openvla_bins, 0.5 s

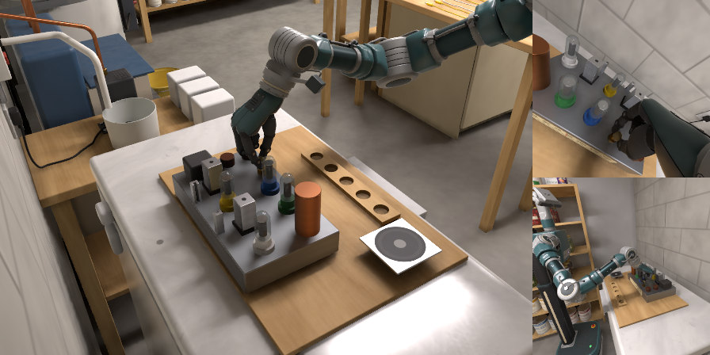R -13 -36 984, 10 80 59, -86 37 -35, 0, tips 5 36 124, 26 53 125, 6 45 70, -10 41 62, -21 41 55. Base. Camera 652, -4 -80 -60

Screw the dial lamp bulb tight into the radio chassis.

128 128 128 128 128 128 0 131 127 128 126 129 128 128 128 128 128 128 128 128 128 128 128 128 128
